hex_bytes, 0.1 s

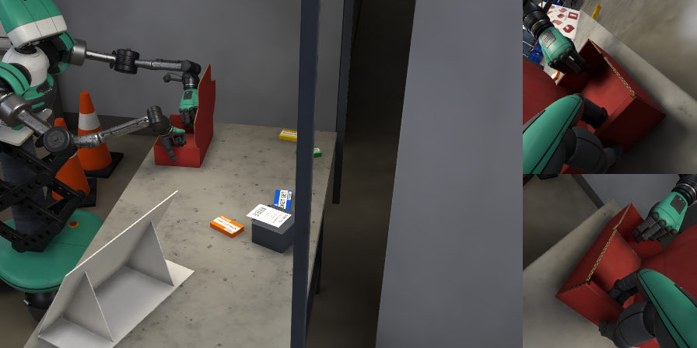R -309 1252 2185, 19 98 -7, 16 4 99, 11, tips 12 32 124, 23 59 124, 6 57 123, -10 43 53, -23 42 50. L -271 1250 2417, 18 98 -6, 21 2 98, 5, tips 16 -32 124, 23 -53 124, 6 -52 124, -11 -43 54, -23 -42 51. Base. Camera 2071, 0 52 85, 100 0 0

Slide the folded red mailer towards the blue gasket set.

7E98017AA800800800FF88068287E38017DF7F98007EE7F38008008008008008007F97FB7C3800800800FFF80D7DB7F37F880C7FD8018187F3800800800800800800800800800
